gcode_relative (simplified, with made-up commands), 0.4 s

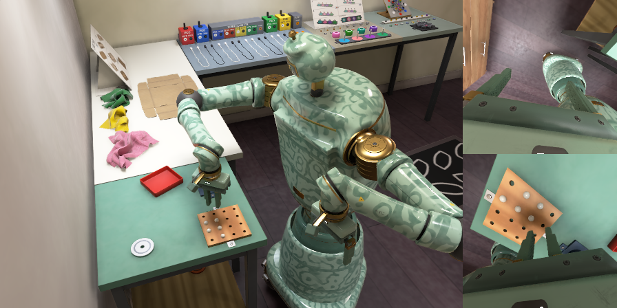R 476 -47 72, -1 -1 -100, 62 -79 0, 23. L 313 320 136, -9 0 -100, 0 -100 0, 110. Base. Camera 843 780 924, -38 -71 -59, -87 50 -4

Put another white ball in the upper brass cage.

T1 G91 G1 X3.7 Y19.6 Z-15.4 A-0.2 B-0.2 C-0.4 S23.0
